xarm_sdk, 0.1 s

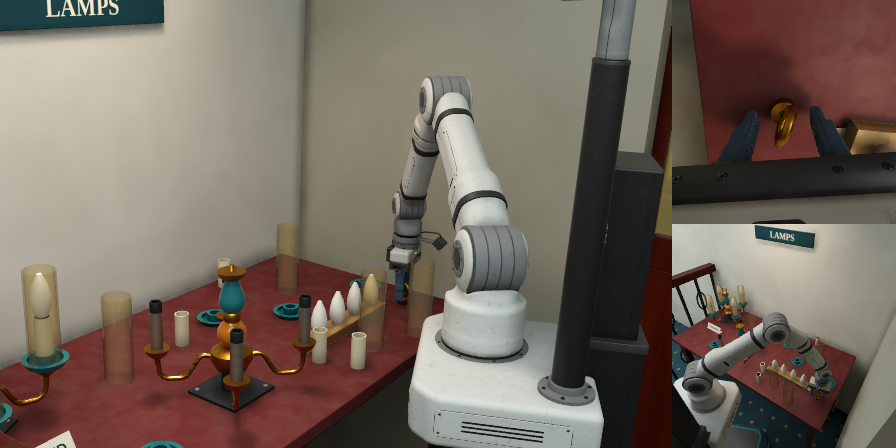R 250 -534 30, 0 1 -100, 21 98 1, 52. Camera 92 1384 809, 16 -94 -30, -98 -18 4
arm.set_servo_cartesian([249.5, -534.4, 30.2, 179.6, -0.2, 167.9])
arm.set_gripper_position(401)

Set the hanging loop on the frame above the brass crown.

arm.set_servo_cartesian([249.3, -534.2, 15.7, 179.7, -0.1, 167.8])
